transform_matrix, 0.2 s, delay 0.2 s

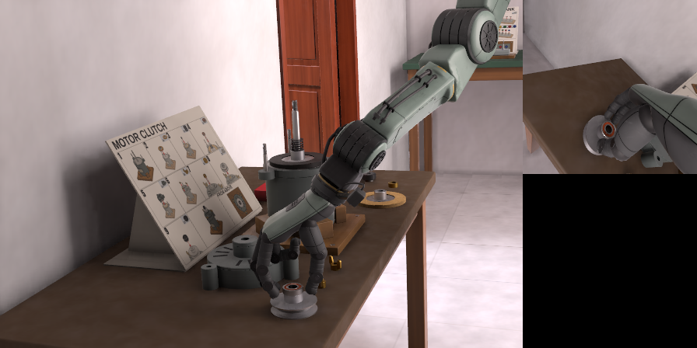R 256 655 45, 0 0 -100, 83 56 0, 43, tips 20 25 149, 30 87 150, 8 86 150, -13 49 77. Camera -480 1599 539, 62 -75 -24, -78 -63 -7
matrix: -0.564 0.826 -0.002 0.256 0.826 0.564 0.001 0.655 0.003 -0.001 -1.000 0.045; gripper: 0.043; thumb: 0.020 0.025 0.149; index: 0.030 0.087 0.150; middle: 0.008 0.086 0.150; ring: -0.013 0.049 0.077

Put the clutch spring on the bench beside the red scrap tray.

matrix: -0.564 0.826 -0.002 0.256 0.826 0.564 0.002 0.656 0.003 -0.001 -1.000 0.056; gripper: 0.041; index: 0.030 0.086 0.150; ring: -0.013 0.048 0.079
